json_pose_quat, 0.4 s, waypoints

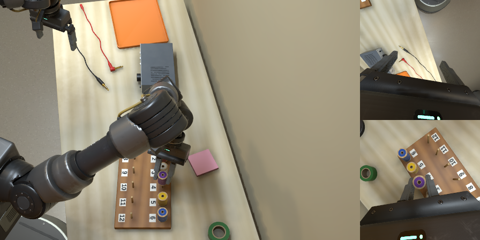R 319 -486 81, -50 -3 -87, -5 100 0, 29. L 527 -27 258, 0 0 -100, 0 100 0, 110. Camera -275 -755 1290, 54 21 -81, 40 -91 4
{"right": {"position": [0.319, -0.486, 0.081], "rotation": [0.259, 0.023, -0.965, 0.007], "gripper": 0.029}, "left": {"position": [0.527, -0.027, 0.258], "rotation": [0.000, 0.000, -1.000, 0.000], "gripper": 0.110}}

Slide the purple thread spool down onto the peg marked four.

{"right": {"position": [0.320, -0.486, 0.059], "rotation": [0.258, 0.023, -0.966, 0.008], "gripper": 0.000}, "left": {"position": [0.527, -0.027, 0.257]}}
